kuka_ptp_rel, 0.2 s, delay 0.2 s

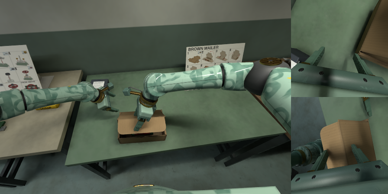R joints 84 19 -105 96 112 -63 0, 387 24 185, -15 37 -92, 99 3 -15, 71. L joints 74 36 -104 77 93 -34 -28, 556 156 104, 34 -42 -84, -93 -25 -25, 87. Torso joints 438. Base. Camera 113 -3 671, 64 -3 -76, -4 -100 0

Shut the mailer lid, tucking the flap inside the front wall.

R: PTP_REL {A1 0.01, A2 -0.06, A3 -0.01, A4 -0.03, A5 0.00, A6 -0.01, A7 0.04}
R: GRIP(70.8)
L: PTP_REL {A1 -1.91, A2 -11.40, A3 3.00, A4 -16.64, A5 5.01, A6 -7.83, A7 -6.99}
L: GRIP(90.2)
